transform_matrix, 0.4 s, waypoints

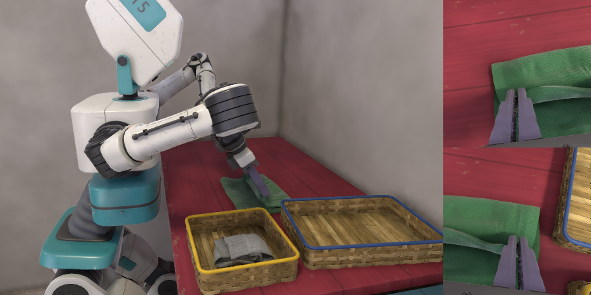R 454 -90 54, 52 4 -85, 8 -100 0, 4. L 440 76 53, 52 4 -85, 8 -100 0, 5. Base. Camera 196 -957 474, 14 94 -30, 99 -14 0
right matrix: 0.851 0.081 0.519 0.454 0.071 -0.997 0.039 -0.090 0.520 0.004 -0.854 0.054; gripper: 0.004
left matrix: 0.851 0.081 0.519 0.440 0.071 -0.997 0.040 0.076 0.520 0.003 -0.854 0.053; gripper: 0.005
base: 0.000 0.000 0.000

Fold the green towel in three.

right matrix: 0.853 0.080 0.515 0.425 0.072 -0.997 0.037 -0.093 0.516 0.005 -0.856 0.044; gripper: 0.028
left matrix: 0.853 0.081 0.515 0.411 0.071 -0.997 0.039 0.073 0.516 0.004 -0.856 0.045; gripper: 0.028
